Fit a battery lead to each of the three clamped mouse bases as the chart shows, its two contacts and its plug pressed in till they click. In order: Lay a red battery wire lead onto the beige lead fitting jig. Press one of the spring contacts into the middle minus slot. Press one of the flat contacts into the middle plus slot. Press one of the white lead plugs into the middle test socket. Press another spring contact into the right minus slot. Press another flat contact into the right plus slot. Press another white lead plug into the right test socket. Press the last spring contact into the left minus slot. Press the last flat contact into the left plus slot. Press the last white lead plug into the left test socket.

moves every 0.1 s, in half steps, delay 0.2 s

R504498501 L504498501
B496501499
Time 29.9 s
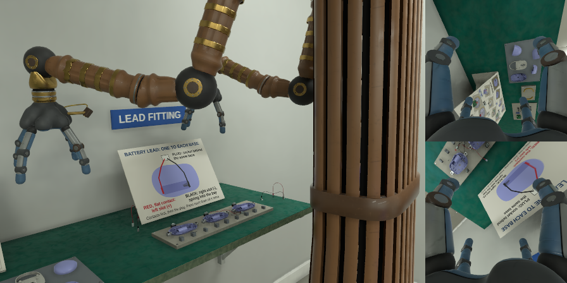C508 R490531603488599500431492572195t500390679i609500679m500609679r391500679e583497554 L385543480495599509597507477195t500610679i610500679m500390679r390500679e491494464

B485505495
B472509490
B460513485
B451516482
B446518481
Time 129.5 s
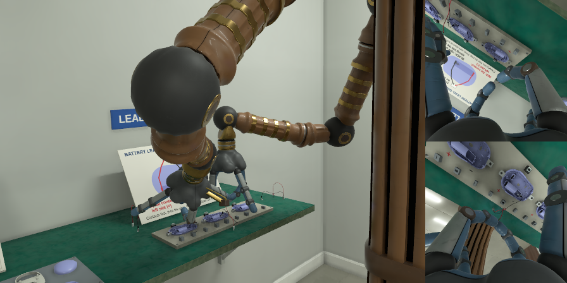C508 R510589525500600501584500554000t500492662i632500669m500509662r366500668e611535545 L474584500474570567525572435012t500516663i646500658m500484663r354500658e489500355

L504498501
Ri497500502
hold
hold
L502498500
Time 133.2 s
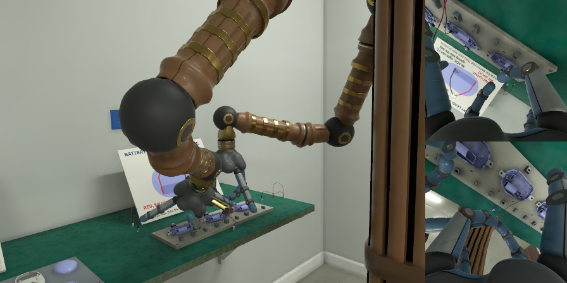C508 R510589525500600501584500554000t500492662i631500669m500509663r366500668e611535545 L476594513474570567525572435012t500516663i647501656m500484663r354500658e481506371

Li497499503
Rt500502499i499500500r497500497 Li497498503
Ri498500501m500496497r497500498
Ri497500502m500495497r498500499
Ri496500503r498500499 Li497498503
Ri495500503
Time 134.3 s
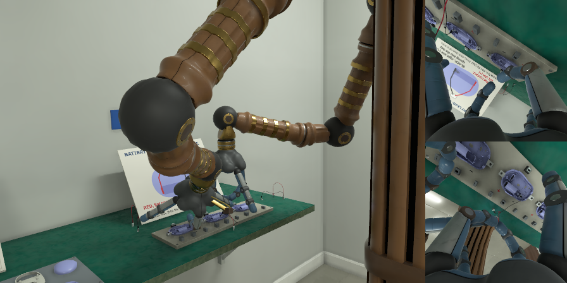C508 R510589525500600501584500554000t500492662i624500673m500509663r367500668e611535545 L476594513474570567525572435012t500516663i644499659m500484663r354500658e482506370

R502498500498484502500i504500497r497500498 L474486431498510498500i502501498
R500500502498466502500i505500497 L462486426498522498500i502501499
R495502505500440502500i504500498r497500498e487476549 L461488436498532498500
R493504509500418502500 L465494446499540496500
R492504511500408502500e480460570 L467496449501546494500
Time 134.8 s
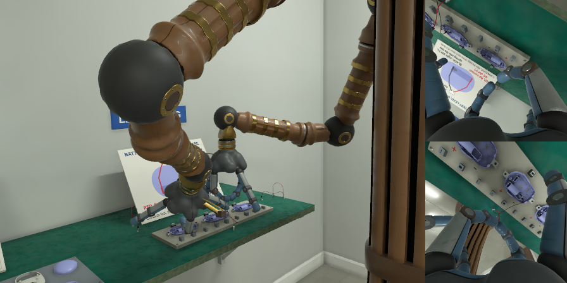C508 R510589525499600500572501569000t500492662i629500670m500510663r364500666e610533550 L470591496481571568519571432012t500516663i646499657m500484663r354500658e472485359

R495504509498404502500m500496497e478456569 L464492444507552495500
R495502509498404502500i498500501m500495497r501500500e474454567 L463492438511554496500e452424523
R491504507499404504500t500502498i497500502m500495496e471452562 L465496436515554496500
R489506508499404504500i496500502r501500501e467448558 L467498437517554496500
R484510514500408502500i496500502e464448549 L466496440521548497500
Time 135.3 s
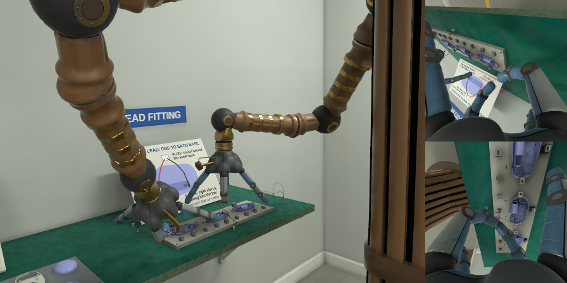C508 R507591527498600499490501600000t500492662i629500670m500509663r366500668e604521568 L461590481516567573490574434012t500516663i646499658m500484663r354500658e457463363

R470518524498432502500r497500498e461458531 L476498456519536497500
R459526532498460502500e460472512 L486498472514522498500
R463532531498482502500i499500501e466484497 L496498487506512499500
R472536522e475496488
R486528514
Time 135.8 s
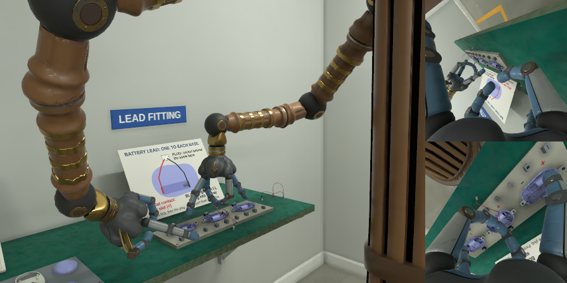C508 R498596533498600498433500574000t500492662i625500672m500509663r366500668e594511575 L454589469542555572472584452012t500516663i646499658m500484663r354500658e457467365

R499518504
Rt500502499m500496497 L502498500
R502502498i502500498r498500499
Ri504500497r497500498
Ri505500497m500497498
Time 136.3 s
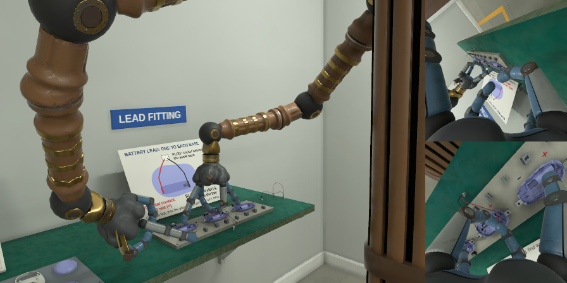C508 R495602536498600497432500574000t500492662i624500673m500509663r366500668e593512574 L454589469543555572472583453012t500516663i646499658m500484663r354500658e457467365

Ri505500497r497500498
R502500498500504502500
R501502496499506504500
hold
hold
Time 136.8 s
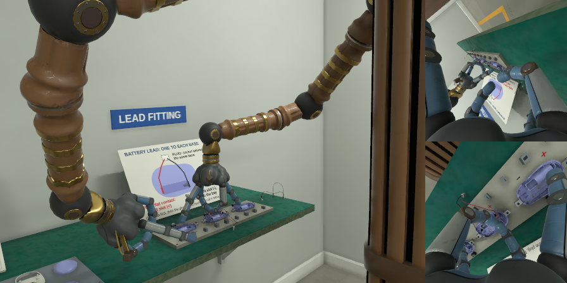C508 R495603535497600497434500575000t500492662i630500669m500509663r364500666e594513573 L454589469543555572472584453012t500516663i646499658m500484663r354500658e457467365

hold
R504500501
R504502501
R504504501
hold
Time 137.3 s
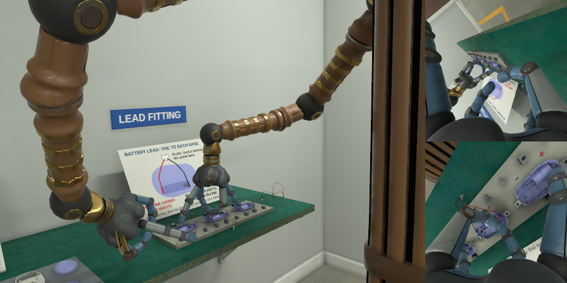C508 R495603535496600497434499575000t500492662i631500669m500509663r364500666e594513573 L454589469543555572472584453012t500516663i646499658m500484663r354500658e457467365

R502502500
hold
hold
hold
R504500501
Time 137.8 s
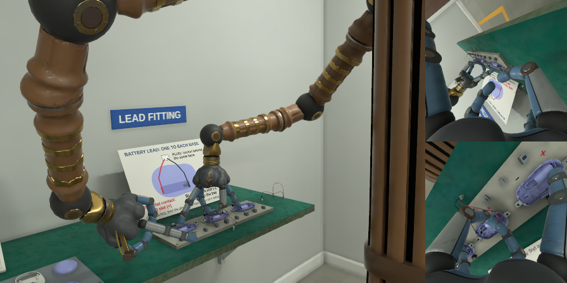C508 R495604535496600497434499575000t500492662i631500669m500509663r364500666e594513573 L454589469543555572472583453012t500516663i646499658m500484663r354500658e457467365

hold
R504504501
R504506501
R504508501
R504510501
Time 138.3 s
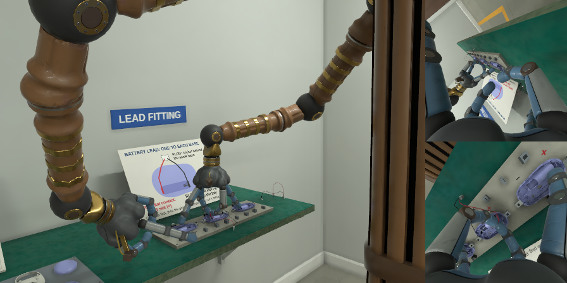C508 R495605535496600497434499575000t500492662i631500669m500509663r364500666e594513573 L454589469543555572472583453012t500516663i646499658m500484663r354500658e457467365

R502510498
R502510498m500496498
R502508500i498500501m500495497r499500499
R504506501t500503498i497500502r501500500
Ri496500503r501500501
